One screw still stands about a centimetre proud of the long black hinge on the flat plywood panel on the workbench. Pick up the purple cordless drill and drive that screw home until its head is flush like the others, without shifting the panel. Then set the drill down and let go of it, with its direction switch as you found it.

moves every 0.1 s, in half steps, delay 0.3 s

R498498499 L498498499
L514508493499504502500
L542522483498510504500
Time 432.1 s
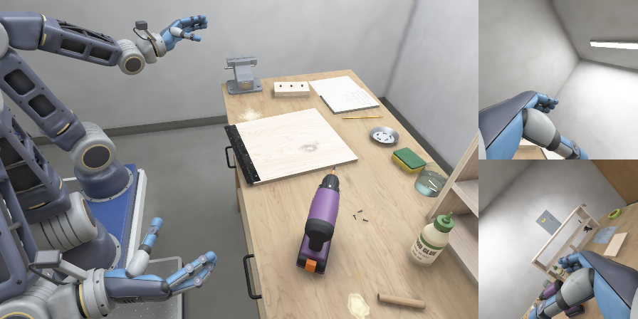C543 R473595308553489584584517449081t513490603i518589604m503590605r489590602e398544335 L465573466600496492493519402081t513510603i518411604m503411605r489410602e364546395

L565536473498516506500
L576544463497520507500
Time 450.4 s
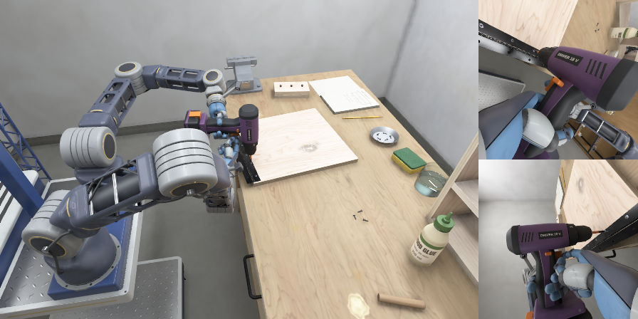C543 R477642430468439572546557568000t527566580i521597598m505534554r491532549e470586341 L477637432502470405484406529022t512478603i517437604m503451604r490447600e389628501

L500514500t504473491i500511499m501506498r500500501
R502496501i507490503 L502514501
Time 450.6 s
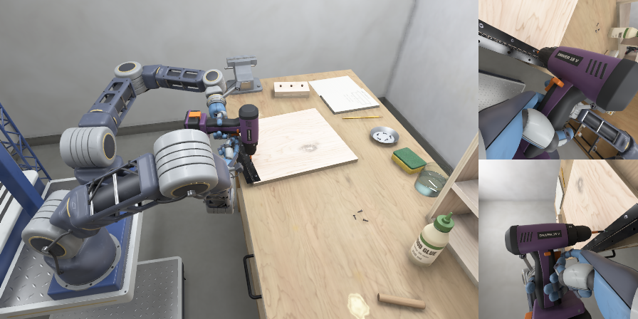C543 R477642430468439572546557568000t527566580i522596599m505534554r491532549e470587341 L477637432502470405484406529022t511479603i517437604m503451604r490447600e389628501

R502496501i507490503
R501496498i506490503 L501516503
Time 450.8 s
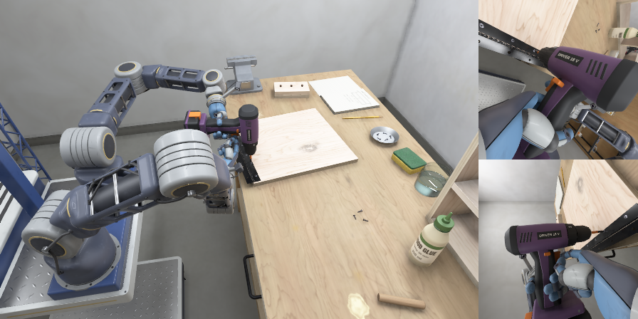C543 R477642430468439572546557568000t527566580i523595600m505534554r491532549e470587341 L476637432502471404484406529022t511479603i517437604m503451604r490447600e389628501

R501496498i506490504 Lr500503500
Ri505489504
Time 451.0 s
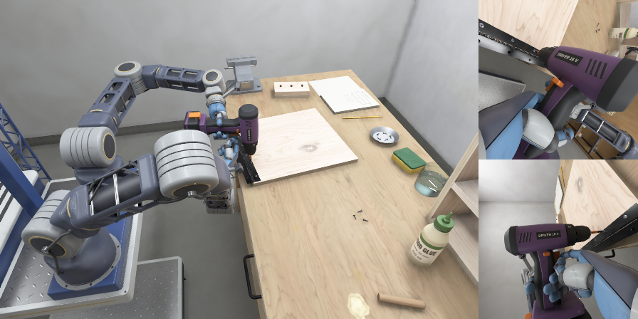C543 R477643430468439572546557568000t527566580i524594600m505534554r491532549e470587341 L476637432502471404484406529022t512479602i517438604m504451604r489446601e389628501

hold
Lr500501500
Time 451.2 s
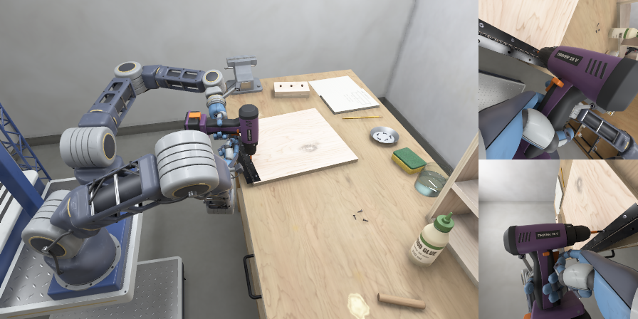C543 R477643430468439572546557568000t527566580i525593601m505534554r491532549e471588341 L476637432502470405484406529022t512479602i517438604m504451604r489445601e389628501

hold
Ri505489503
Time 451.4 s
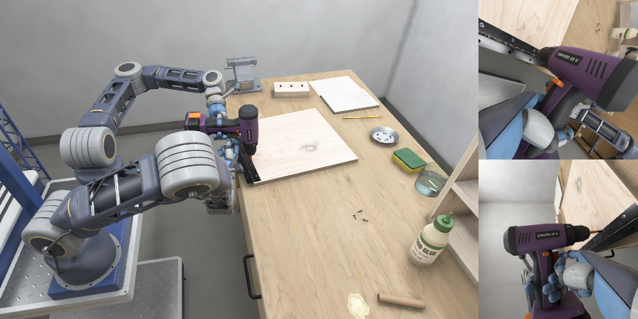C543 R477643430468439573546557568000t527566580i525593602m505534554r491532549e471588341 L476638432502470405484406529022t512479602i517438604m504451604r489446602e389628501

hold
Ri504488504
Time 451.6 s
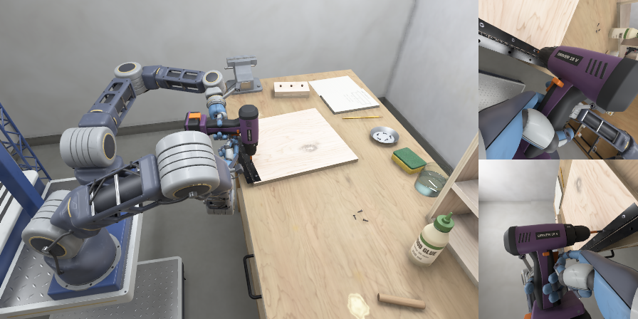C543 R477644430469439573546557568000t527566580i525593602m505534554r491532549e471588341 L477638432502470405484406529022t512479602i517438604m504451604r489445602e389628501

R501494498 Lr500503499
R501506498 L500506500500504500500
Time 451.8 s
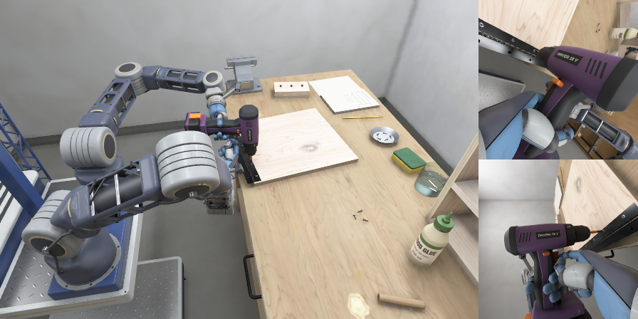C543 R477644430469439573546557568000t527566580i525593602m505534554r491532549e471588341 L477638432502470405484406529022t512479602i517438604m504451604r489445602e389628501

R498520499
R498526499i504487503 L499504502503502499500
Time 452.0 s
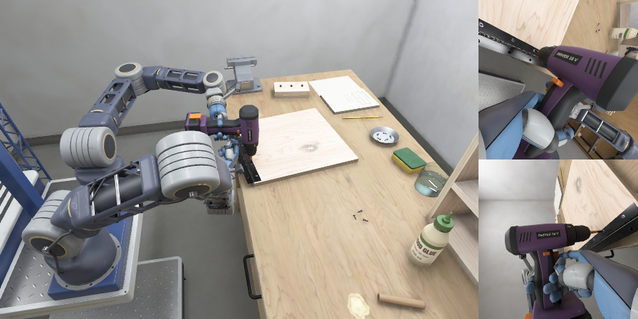C543 R478644430469439573546557568000t527566580i525594601m505534554r491532549e471588341 L477638432502470405484406530022t512479602i517437604m504451604r489445602e389629501

R498524499i502487503 L499502502
R499514497i501491502
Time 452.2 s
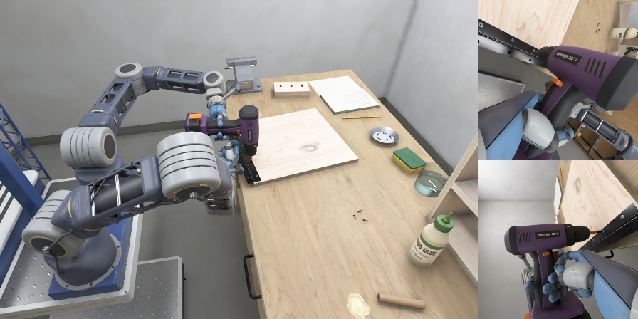C543 R478645430469439573546557568000t527566580i525593602m505534554r491532549e471589341 L477638432502469405484406530022t512479602i517437604m504451604r489445602e389629501

R498504499500500500500i499500500
R498500499i498510497 L501502498500502500500
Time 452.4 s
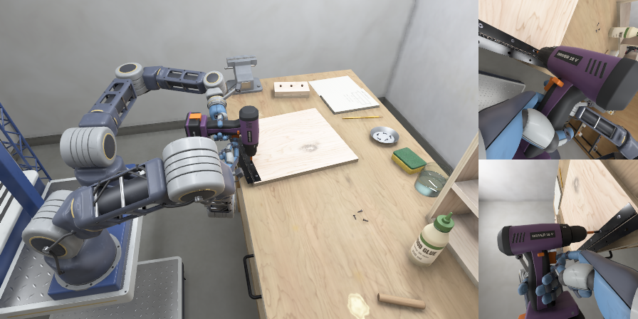C543 R478648430468438572547556568000t527566580i528587604m505534554r491532549e473592341 L477638432501470404483406529022t512478602i517437604m504451604r489445602e389629501

Ri497511497
Ri497510497
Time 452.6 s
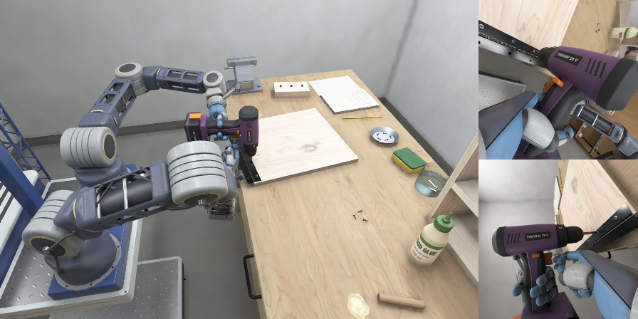C543 R478649430468438572547556569000t527566580i528580606m505534554r491532549e474594341 L477638432501470405483406529022t512478602i517437604m504451604r489445602e389629501

hold
R499496497
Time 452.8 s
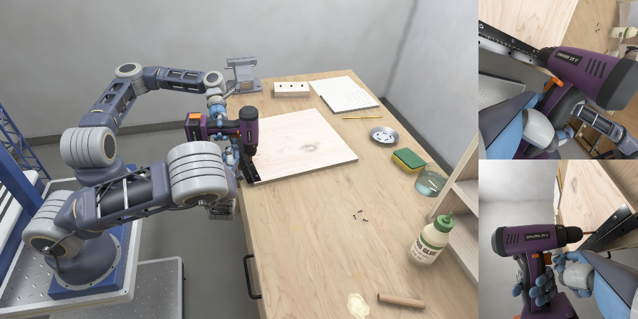C543 R478650430468438572547556569000t527566580i528582605m505534554r491532549e474594341 L476638432501470405483406529022t512478602i517437604m504451604r489445602e389629501

R499484497
R498472499 L500500500
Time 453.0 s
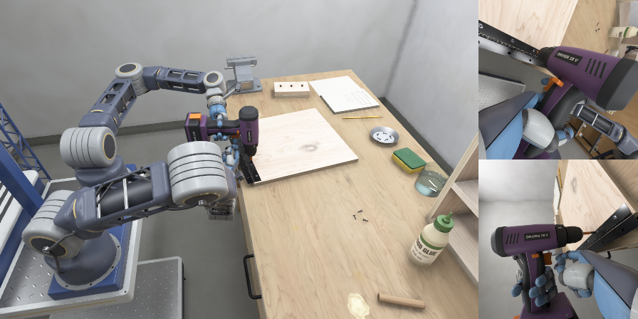C543 R478650430468438572547556569000t527566580i526590603m505534554r491532549e474594341 L476638432501470405483406529022t512478602i517437604m504451604r489445602e389629501

R498472499 L500502500499500502500
R498478499 L500502500498500504500
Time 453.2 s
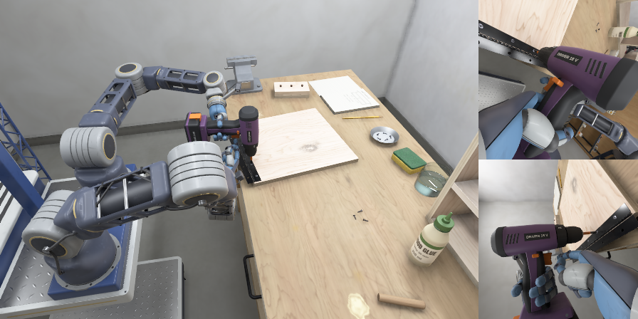C543 R478650430468438572547556569000t527566580i525592602m505534554r491532549e474594341 L476638432501470405483406529022t512478602i517437604m504451604r489445602e389629501

R498478499
R500478500 L501504498500502504500
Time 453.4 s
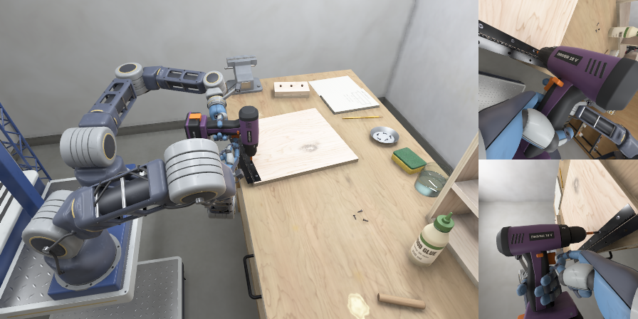C543 R478647430468438572547556569000t527566580i525592602m505534554r491532549e473591341 L476638432501470405483406529022t512478602i517437604m504451604r489445602e389629501

Ri502495502 L501506498
R497492501
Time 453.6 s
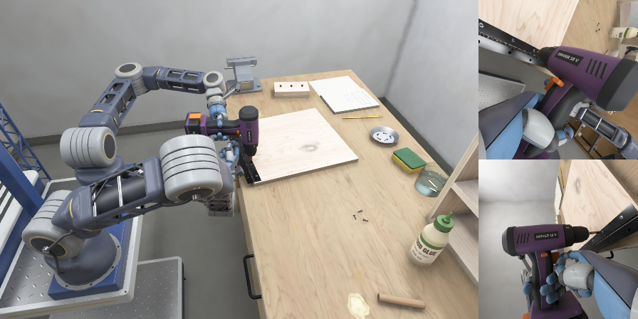C543 R478645430469439572547556568000t527566580i523596601m505534554r491532549e472589341 L477638432502470405484406530022t512478602i517437604m504451604r489445602e389629501

L498508499500502500500
R497494501i504493503 L499510497
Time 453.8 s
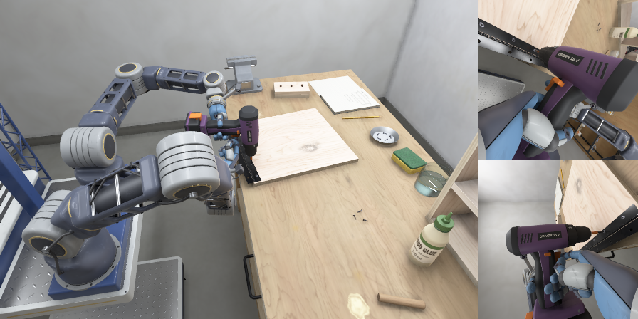C543 R478643430469439573546557568000t527566580i521598600m505534554r491532549e471588340 L477638432502470405485406530022t512478602i517437604m504451604r489445602e390628501

R497496501i505492503 L501510498
R499496502i505491503
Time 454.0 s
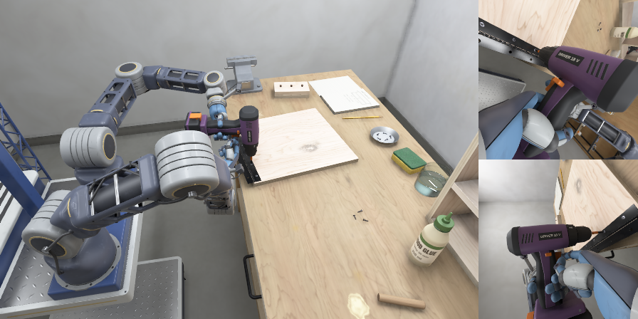C543 R478643430469439573546557568000t527566580i520598599m505534554r491532549e470587340 L477638432502470405485406530022t512478602i517437604m504451604r489445602e390628501

R499496502i506490503 L500512500
Ri506490503
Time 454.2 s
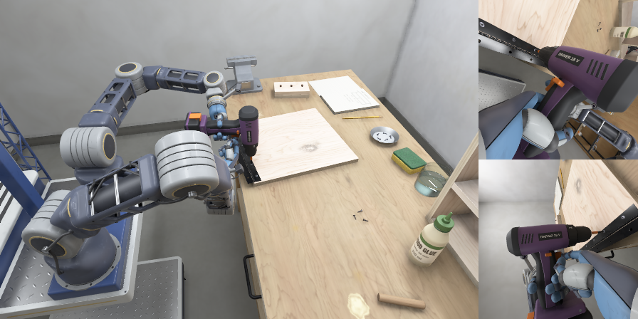C543 R478643430469439573546557568000t527566580i520598599m505534554r491532549e470587340 L476639432502470405485406530022t511478602i517437604m504451604r489445602e389628501

hold
Ri506491503
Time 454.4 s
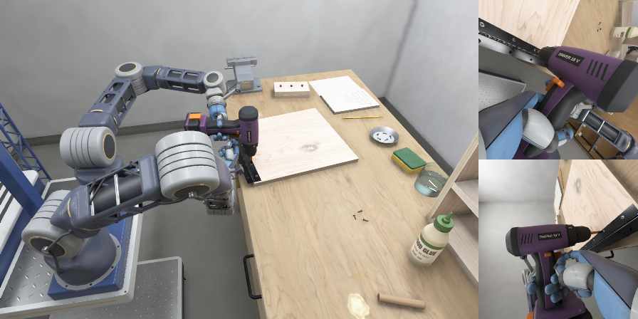C543 R478644430469439573546557568000t527566580i521597600m505534554r491532549e471588341 L476639432502470405485406529022t511478602i517437604m504451604r489445602e389628501

Ri507490504
L502510501
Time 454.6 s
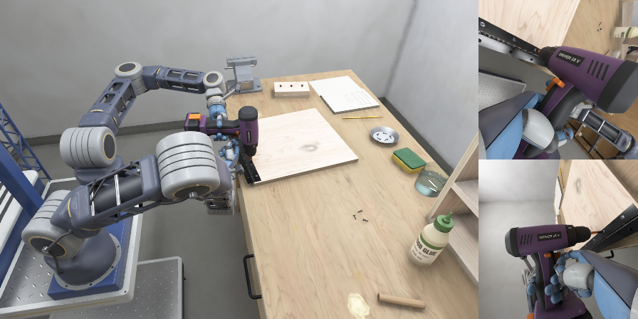C543 R478644430469439573546557568000t527566580i521596600m505534554r491532549e471588341 L476639432502470405485406529022t511479602i517437604m504451604r489445602e389628501

Ri507489504
Ri507486504
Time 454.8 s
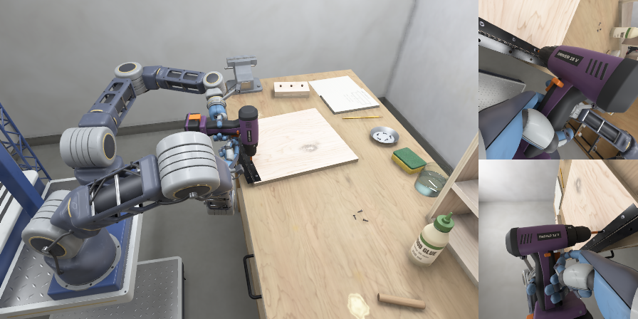C543 R478644430469439573546557568000t527566580i522596600m505534554r491532549e471588341 L476639432502470405485406529022t511479602i518438604m504451604r489445602e389628501

Ri506486504
Ri506485504
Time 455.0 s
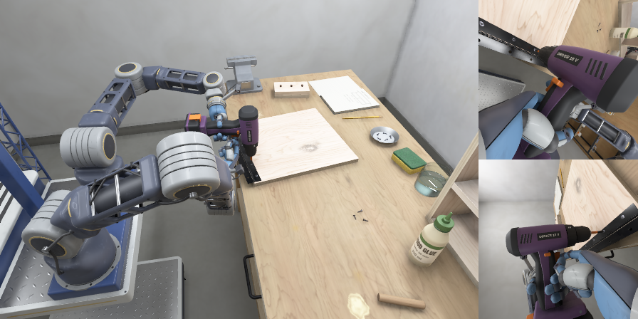C543 R478644430469439573546557568000t527566580i523596601m505534554r491532549e471588341 L477639432502470405484406530022t511479602i518438604m504451604r489445602e389628501

hold
R497494501i505485504
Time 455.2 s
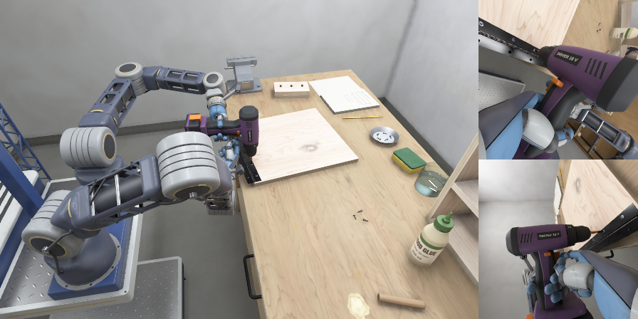C543 R478644430469439573546557568000t527566580i524595601m505534554r491532549e471588341 L477639432502470405484406530022t512479602i518438604m504451604r489445602e389629501

R497508501i505484504
R498522499 L497504501502504501500
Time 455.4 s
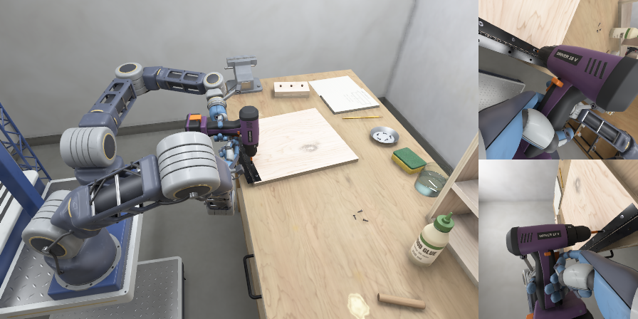C543 R478644430469439573546557568000t527566580i524595601m505534554r491532549e471588341 L477639432502469405484406530022t512479602i518438604m504451604r489445602e389629501

R498530499i504484504 L497502501503504499500
R498532499
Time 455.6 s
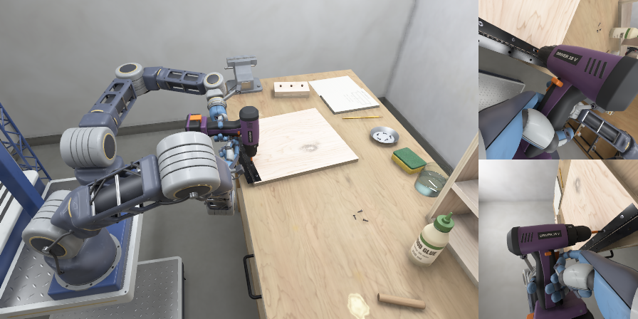C543 R478644430469439573546557568000t527566580i524595601m505534554r491532549e471588341 L477639432502469405484406530022t512479602i518438604m504451604r489445602e389629501

R499524497i502490502
Ri500502500
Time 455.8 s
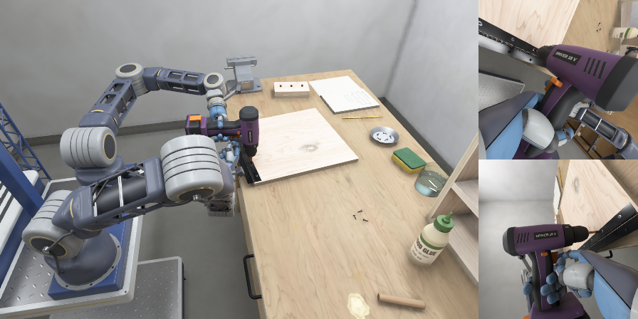C543 R478647430469439572546557568000t527566580i526591602m505534554r491532549e472591341 L477639432502469405484406530022t512478602i517437604m504451604r489445602e389629501

Ri497509498
Ri496510498
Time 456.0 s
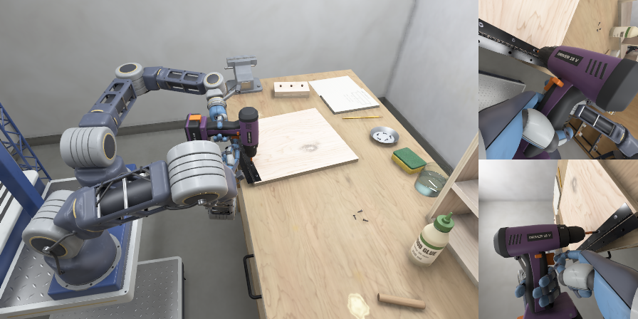C543 R478650430468438572546556569000t527566580i529581605m505534554r491532549e474595342 L476639432501470405484406529022t512478602i517437604m504451604r489445602e389629501

Ri496509497
Ri497506498
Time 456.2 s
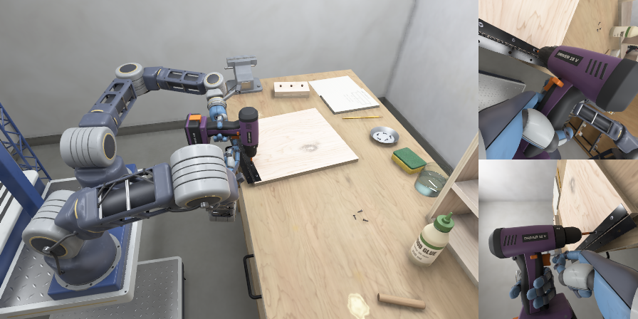C543 R478651430468438572547556569000t527566580i529579605m505534554r491532549e475596342 L476639432501470405484406530022t512478602i517437604m504451604r489445602e390629501

R497498492 L502498501
R496498457 L503480499501500498500
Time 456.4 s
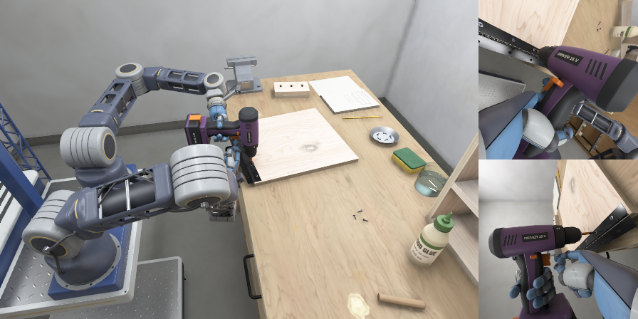C543 R478652430468438572547556569000t527566580i527586604m505534554r491532549e475596342 L476639432501470405484406530022t512478602i517437604m504451604r489445602e390629501

R499498419 L504460495502500496500
R506492398497506497500 L514448478502496486500t501476492i500515498m500508497r501504499e509496499
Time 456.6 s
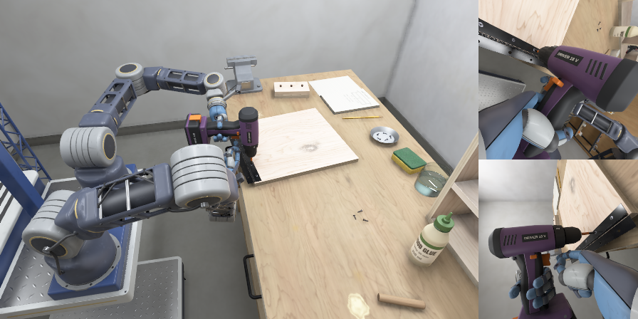C543 R478652430468438572547556569000t527566580i525590602m505534554r491532549e475596342 L476639432501470405484406530022t512478602i517437604m504451604r489445602e390629501

R516486394494512493500 L525452461500492474500e515510500
R530482398489518489500 L534468451501488466500e522512499
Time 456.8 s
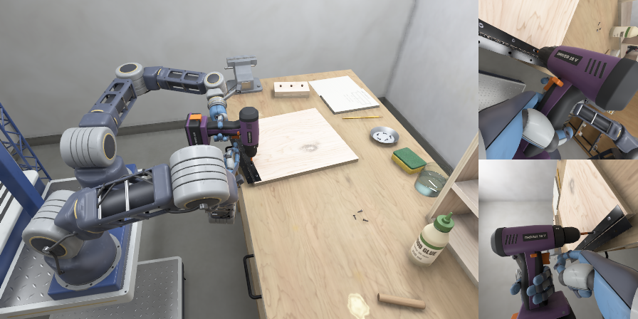C543 R478652427468438572547556568000t527566580i524592602m505534554r491532549e475595339 L477639432501470405484406530021t513476602i517435604m504450604r489445602e390628501

R539478401486524488500 L537482448504486465500e525510497
R547472409486528486500 L540492447507486464500e522512499
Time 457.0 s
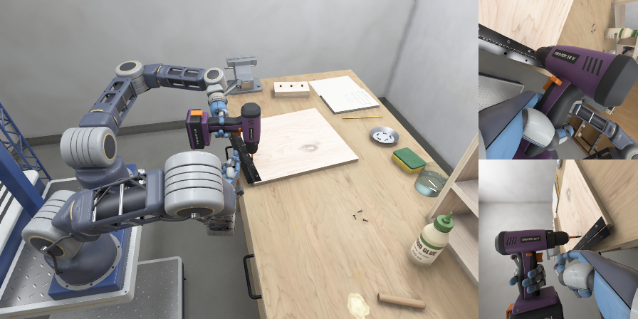C543 R479651416469439573549556567000t527566580i524592602m505534554r491532549e473592332 L478634431501470405480407530021t514476602i517434604m504450604r489444602e391628500

R548470416486530486500e450450468 L540498447507484464500e529512497
R544464416485530485500 L540500445507484464500e529512497
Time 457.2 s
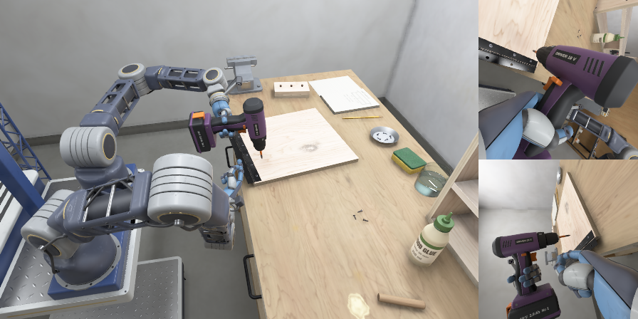C543 R482649405472443577555557561000t527566580i524592602m505534554r491532549e469587326 L482630426501469405468410529021t513476602i517435604m504450604r489445601e393630500

R535458411485530485500 L540500445508482464500e535504495
R526456407486528486500 L540506445510482465500t500477492e538494492
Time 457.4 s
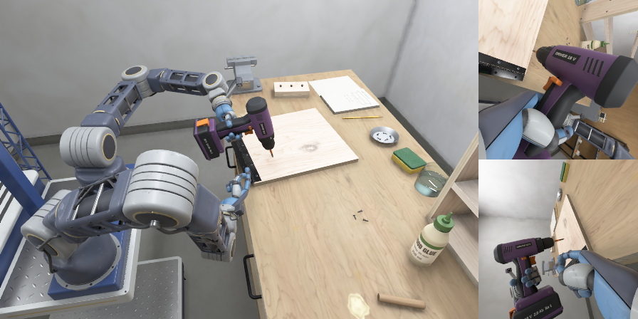C543 R487647395478449583564557552000t527566580i524592602m505534554r491532549e463581321 L487630420502469405455415526021t513476602i517435604m504450604r489445601e396632500

R518450406486526486500 L540504445512480466500e541480491
R512444405488524488500 L541504443511480468500e549464486
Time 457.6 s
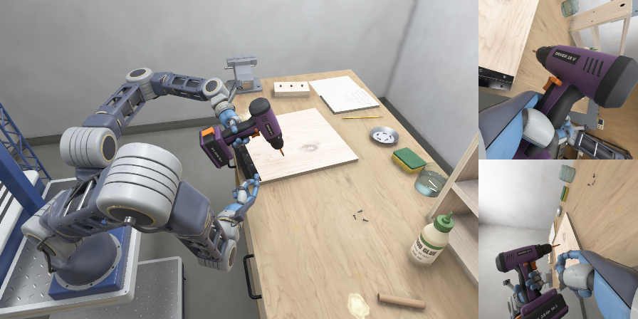C543 R492643386485455588572556541000t527566580i524592602m505534554r491532549e457575319 L491631414504470405442421522021t512476602i517435604m504450604r489445601e399634499

R505442406488524488500 L542502442513480469500e555448482
R496442405488524488500 L542502442516478468500
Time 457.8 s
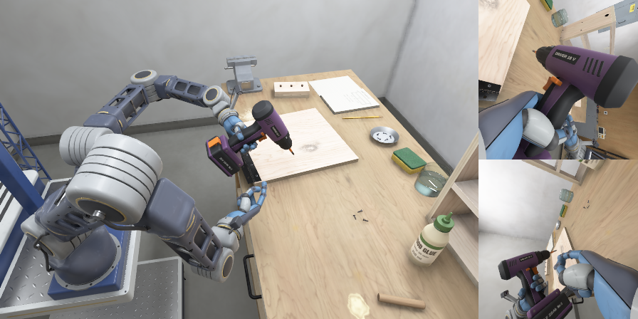C543 R496639376492461592579554529000t527566580i524592602m505534554r491532549e451569316 L496632409507471404432429517021t512476602i517435604m504450604r489445601e404635499

R489442407489524489500 L540502441516478468500e571406460
R482440408490522487500 L541502443517476470500e576400447
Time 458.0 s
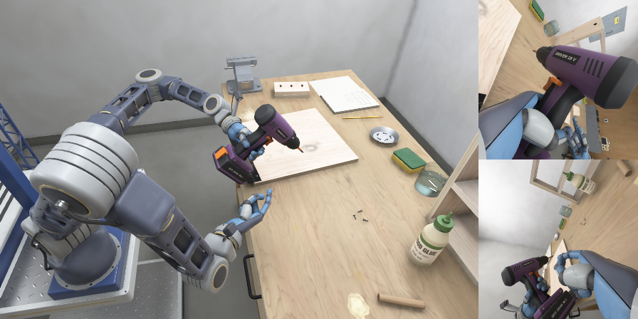C543 R498633365499466594584551519000t527566580i524592602m505534554r491532549e443564315 L501633403511473404423437510021t512476602i517435604m504450604r489444602e409633497

R477440410488522486500 L543504444518474473500e583400431
R467440413488524488500 L542502442518474473500e587406417
